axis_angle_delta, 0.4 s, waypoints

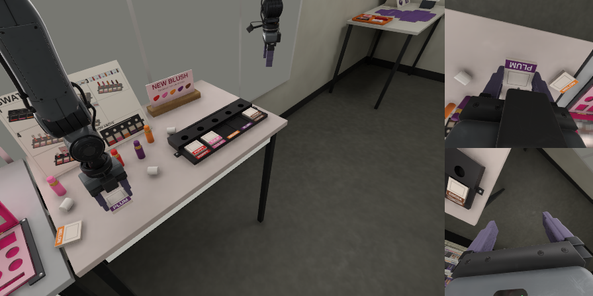R 301 -255 181, 0 0 -100, 71 -71 0, 94. L 159 584 66, 0 0 -100, -1 100 0, 59. Base. Camera -345 612 598, 56 -49 -67, -68 -73 -4

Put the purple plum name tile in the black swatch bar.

right position: 0.0 0.0 0.0
left position: 1.6 -15.9 3.8; rotation: -0.94 0.32 -0.12 0.2; gripper: 4.9
base: 0.0 0.0 0.0
